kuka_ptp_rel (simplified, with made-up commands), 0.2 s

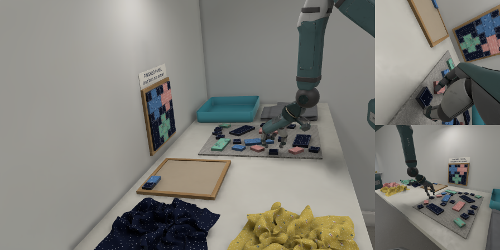R joints 42 38 139 -39 -32, 371 -287 42, -10 -34 -93, 96 -29 0, 24, tips 15 20 125, 15 74 125, 6 43 74. Torso joints 664. Base. Camera 685 837 518, 0 -95 -30, -99 3 -10

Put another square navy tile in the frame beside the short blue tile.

PTP_REL {A1 -0.11, A2 2.32, A3 -0.69, A4 -1.58, A5 -0.31}
GRIP(24.2)
SET_index({index_x 0.0, index_y 0.4, index_z 1.0})
